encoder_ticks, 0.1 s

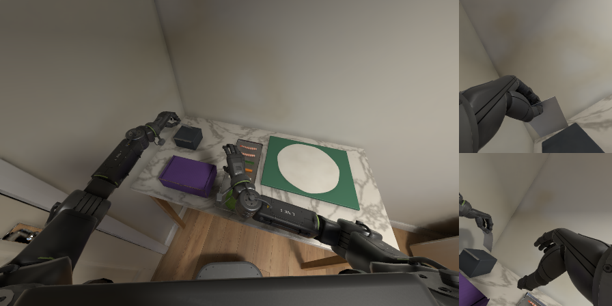R joints 24 29 -68 118 -53 -59 94, 489 4 194, 75 32 -57, 61 -4 79, 68, tips 13 -1 105, 18 79 105, 3 80 105, -10 80 102, -23 79 90. L joints 42 33 -35 60 -51 22 105, 719 227 189, 59 -47 -66, -65 21 -73, 0, tips 13 -35 103, 17 -43 105, 4 -46 104, -10 -45 101, -23 -43 91. Torso joints 841. Base. Head -2 50. Camera 131 -1 656, 64 -2 -77, -3 -100 0
2320,2376,1275,3390,1444,1374,3117,68,13,-1,105,18,79,105,3,80,105,-10,80,102,-23,79,90,2524,2422,1646,2730,1468,2295,3247,0,13,-35,103,17,-43,105,4,-46,104,-10,-45,101,-23,-43,91,841,0,0,2048,2029,2620

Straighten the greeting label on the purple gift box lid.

2332,2384,1277,3394,1491,1393,3105,54,12,9,105,18,72,106,3,75,105,-10,70,102,-23,73,92,2485,2449,1645,2801,1473,2262,3263,0,14,-41,101,17,-38,102,4,-44,104,-10,-45,101,-23,-43,91,841,0,0,2048,2030,2620
